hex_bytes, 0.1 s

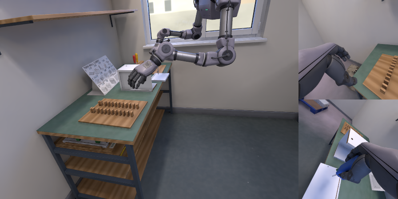R 43 399 1567, -5 100 4, -52 1 -85, 35, tips 15 20 124, 22 69 125, 5 70 125, -13 68 122, -32 64 110. L -102 323 810, -42 90 14, 72 24 65, 65, tips 15 -6 124, 24 -87 125, 5 -87 125, -14 -86 122, -36 -87 109. Base. Camera 1417, -5 47 88, 99 11 0

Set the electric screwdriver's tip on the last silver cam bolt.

7317337F180F7CC8FACA7800800800800800800800800800800800800800800800800800800800800800520800800800800800800800800800800800800800800800800800800
